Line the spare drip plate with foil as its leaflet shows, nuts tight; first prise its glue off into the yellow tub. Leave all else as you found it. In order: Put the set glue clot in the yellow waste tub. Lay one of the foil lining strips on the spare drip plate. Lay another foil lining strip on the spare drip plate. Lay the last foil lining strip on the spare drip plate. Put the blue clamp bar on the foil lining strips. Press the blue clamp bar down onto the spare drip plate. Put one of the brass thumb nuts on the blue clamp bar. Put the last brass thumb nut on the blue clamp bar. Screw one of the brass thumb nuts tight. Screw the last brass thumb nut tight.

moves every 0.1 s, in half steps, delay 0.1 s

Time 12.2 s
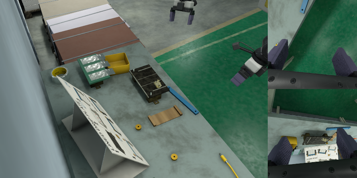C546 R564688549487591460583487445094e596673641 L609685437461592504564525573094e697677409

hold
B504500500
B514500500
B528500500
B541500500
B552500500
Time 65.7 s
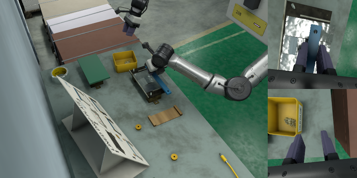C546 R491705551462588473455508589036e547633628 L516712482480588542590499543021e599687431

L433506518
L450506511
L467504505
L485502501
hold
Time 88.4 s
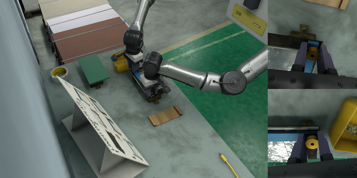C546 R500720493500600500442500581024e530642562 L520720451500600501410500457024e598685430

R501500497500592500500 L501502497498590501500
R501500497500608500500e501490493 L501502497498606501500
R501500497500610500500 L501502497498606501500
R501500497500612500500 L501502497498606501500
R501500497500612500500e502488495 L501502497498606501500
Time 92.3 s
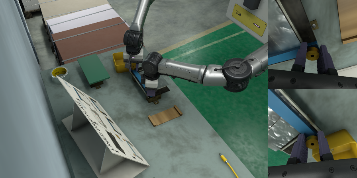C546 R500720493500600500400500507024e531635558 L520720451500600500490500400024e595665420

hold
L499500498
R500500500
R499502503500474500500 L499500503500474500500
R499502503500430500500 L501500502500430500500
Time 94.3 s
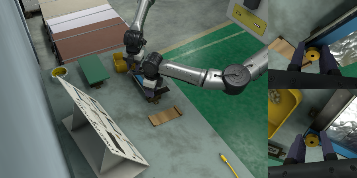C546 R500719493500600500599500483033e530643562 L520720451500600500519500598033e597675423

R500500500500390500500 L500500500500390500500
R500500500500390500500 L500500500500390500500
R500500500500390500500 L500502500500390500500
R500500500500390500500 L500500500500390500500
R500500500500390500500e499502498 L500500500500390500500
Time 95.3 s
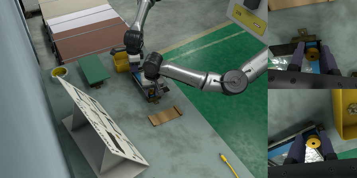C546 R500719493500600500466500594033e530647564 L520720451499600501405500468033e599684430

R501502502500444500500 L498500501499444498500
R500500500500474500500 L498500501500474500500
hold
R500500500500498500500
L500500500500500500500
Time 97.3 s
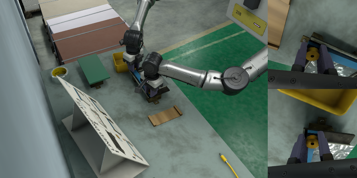C546 R500720494500600500588500547024e530644563 L520721451500600500458500591024e597676425

R500500496500606500500 L500498500501606502500
R500500496498606501500 L500498500501606502500
R500500496498606501500e500488496 L500498500501608502500
R500500496500606500500 L500498500501608502500
R498500496500606500500 L500498500500606500500
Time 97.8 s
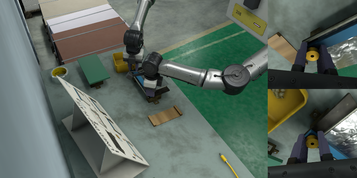C546 R500720494500600500588500453024e530643562 L520721451500600500554500584024e597673423

R498500496500608500500 L500498500500606500500
R498500496500606500500 L500498500501606502500
R498500496501606502500 L500498500501608502500
R498500496501606502500 L500498500500608500500
R498500496500606500500e502486490 L500498500500606500500
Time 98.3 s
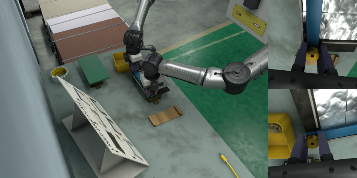C546 R500720493501600500509500400024e530641562 L520721451500600500600500499024e596669421

R498500496500608500500 L500498500500606500500
R496500497501606502500 L500498500500606500500
R496500497501606502500 L500498500501608502500
R497498499500606500500 L500498500501608502500e501496497
R497498499500606500500 L500498500501606502500
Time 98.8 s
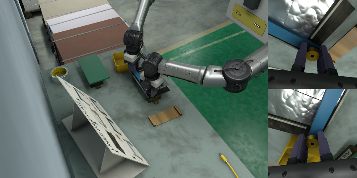C546 R500720493500600500428500431024e531638560 L520721451500600500561500420024e596666421

R497498499500606500500 L500498500501606502500
R499498498500606500500 L500498500500606500500
R499498498500582500500 L500498500500582500500
R499498498500540500500 L500498500500540500500
hold
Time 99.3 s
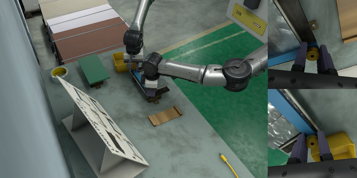C546 R500720493500600500400500510024e531636559 L520721451500600500478500402024e595664421

hold
R499498498500500500510 L500498500500500500510
R499498498500500500509 L500498500500500500509
hold
hold
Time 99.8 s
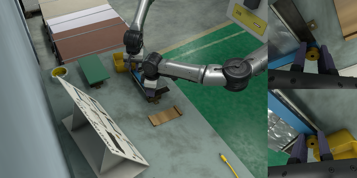C546 R500720493500600499401500511032e531636559 L520720451500600500477500403033e595664421

hold
hold
R501500502500492500500 L500500500500492500500
R501500502500454500500 L500500500500454500500
R500502500500412500500 L500500500500412500500
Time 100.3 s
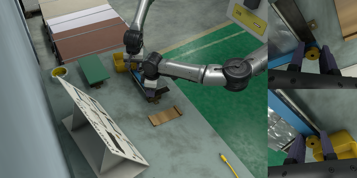C546 R500720493500600500401500487033e531636559 L520720451500600500501500400033e595665421

R500502500500394500500 L500500500500394500500
R500500500500390500500 L500500500500390500500
R500500500500388500500e499506503 L500500500500390500500e504516503
R500500500500388500500 L500500500500388500500
R500500500500390500500 L500500500500390500500
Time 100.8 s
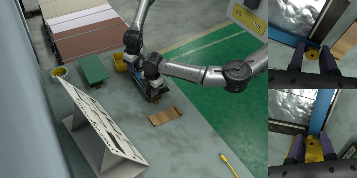C546 R500720493501600500462500408033e531639560 L520720451500600500587500451033e596668421

R498500501498390501500 L500500500500390500500
R500500500498390501500 L500500500502390499500
R500500500500390500500 L500500500502390499500
R500500500500390500500 L500500500500390500500
R500500500500390500500 L500500500499390498500
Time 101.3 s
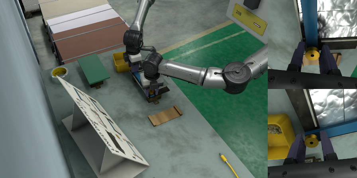C546 R500720493500600500560500420033e530642562 L520720451500600500587500550033e596670422

R502500499500390500500e500502500 L500500500500388500500e503518505
R500500500500390500500 L500500500500390500500
R500500500498388501500 L502500499500390500500
R500502500500390500500 L500500500500390500500
R500500500500390500500 L500502500500390500500
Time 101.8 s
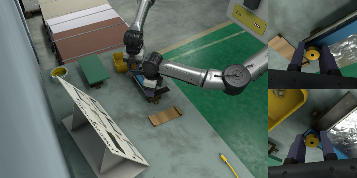C546 R500720493500600500600500501033e530644563 L520720451499600500511500599033e597674423

R500500500500390500500 L500500500499390498500
R498500501500390500500 L500500500500390500500
R498500501500390500500e500500500 L500500500502390499500e504522512
R500500500500390500500 L500500500502390499500
R502500499500390500500 L499500503500390500500
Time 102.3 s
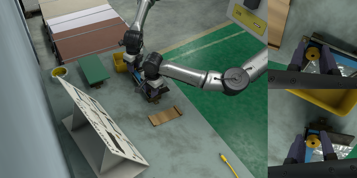C546 R500720493500600500550500587033e530645563 L520720451500600501420499560033e598679426

R500500500500390500500 L500502500499388498500
R500500500500390500500 L500500500499390498500
R500500500500388500500 L500500500500390500500
R500500500500396500496 L500500500500396500496
R500500500500426500500 L500502500500426500500
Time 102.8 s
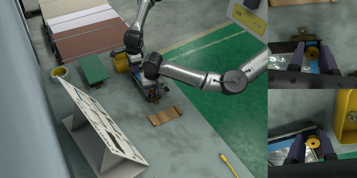C546 R500720493500600500452500588033e530647564 L520720451499600500407500463033e598683429

R500502500500460500500 L500502500500460500500
R500502500500484500500 L500500500500484500500
hold
hold
R500500500500500500471 L500500500500500500471
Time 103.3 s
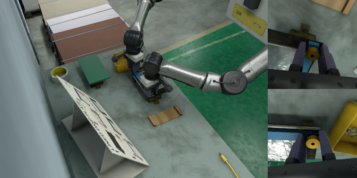C546 R500720493500600500437500577029e530648564 L520721451499600500416500446029e599684429

hold
hold
hold
R501500497500508500500 L500500500500508500500
R501500497500544500500e501490497 L500500500500544500500
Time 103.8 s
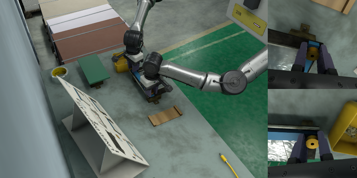C546 R500720493500600500442500581024e530648564 L520721451499600500412500452024e599684429

R501500497500584500500 L500500500500584500500
R501500497500602500500 L500500500500602500500
R501500497500604500500 L500500500500604500500
R501498497500604500500 L500500500500604500500e498486492
R501498497500606500500 L500500500500604500500
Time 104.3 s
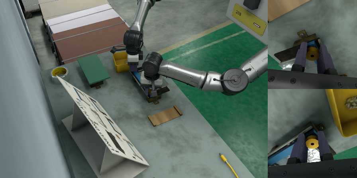C546 R500720493500600500522500598024e530646564 L520721451500600500406500534024e598680426

R501498497500606500500 L500500500500604500500
R501498497500606500500e500488491 L500500500501604502500
R500498496500604500500 L500498500501604502500e500488491
R500498496500604500500 L500498500501604502500
R500498496500604500500 L500498500501604502500
